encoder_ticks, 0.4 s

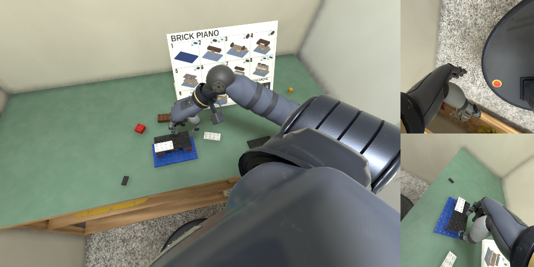R joints -7 47 0 129 65 -76 -20, 381 -242 912, -2 1 -100, 63 78 0, 30, tips 15 16 124, 15 78 125, 6 44 74, -10 40 66, -21 39 59. L joints -25 5 2 60 -1 -50 29, 32 271 460, -72 -21 -66, -53 -44 72, 96, tips 15 12 123, 21 -106 124, 4 -106 125, -13 -107 122, -28 -104 102. Torso joints 738. Base. Head -43 58. Camera 100 -48 1435, 39 -36 -85, -69 -73 0
1974,2586,2048,3518,2787,1189,1818,30,15,16,124,15,78,125,6,44,74,-10,40,66,-21,39,59,1765,2107,2065,2725,2040,1483,2374,96,15,12,123,21,-106,124,4,-106,125,-13,-107,122,-28,-104,102,738,0,0,2048,1554,2708

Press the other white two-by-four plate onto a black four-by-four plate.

1732,2578,2272,3487,2822,1276,1725,30,15,16,124,15,78,125,6,43,74,-10,40,66,-21,39,59,1766,2107,2065,2724,2040,1483,2374,96,15,12,123,21,-106,124,4,-106,125,-13,-107,122,-28,-104,102,739,0,0,2048,1554,2708
